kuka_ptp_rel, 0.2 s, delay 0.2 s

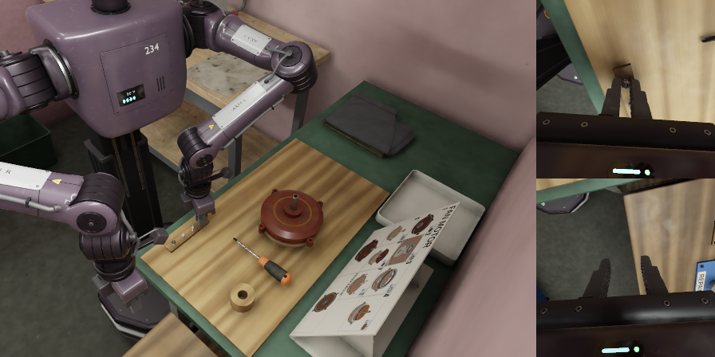R joints 114 55 -122 110 -74 9 53, 450 -270 173, 0 0 -100, 100 0 0, 39. L joints 94 8 -123 115 -59 -10 88, 300 18 40, 0 0 -100, 97 -26 0, 12. Torso joints 815. Base. Camera 865 -371 924, -45 53 -72, 70 71 8

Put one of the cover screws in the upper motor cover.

L: PTP_REL {A1 1.19, A2 0.52, A3 1.15, A4 1.21, A5 -1.00, A6 0.97, A7 0.75}
L: GRIP(0.5)
